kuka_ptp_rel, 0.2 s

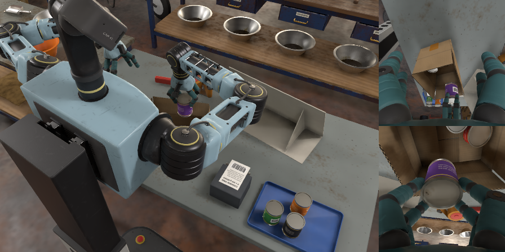R joints 80 10 -88 90 72 -86 -27, 458 49 1022, 15 4 -99, -30 95 -1, 46, tips 19 -31 130, 19 31 131, -19 25 130, -19 -25 130. L joints 66 83 -64 123 98 -85 -137, 388 294 1082, 2 -21 -98, 100 8 0, 112, tips 19 66 131, 19 -66 131, -19 -66 131, -19 67 131. Torso joints 806. Base. Camera -264 -500 1839, 55 40 -73, 58 -81 -1

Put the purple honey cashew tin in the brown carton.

R: PTP_REL {A1 -2.49, A2 -1.00, A3 -3.54, A4 -3.88, A5 -2.08, A6 4.80, A7 -1.21}
R: GRIP(31.6)
L: PTP_REL {A1 0.12, A2 0.06, A3 0.12, A4 0.05, A5 0.16, A6 -0.17, A7 0.03}
L: GRIP(111.3)
SET_torso({t1 -1.3})
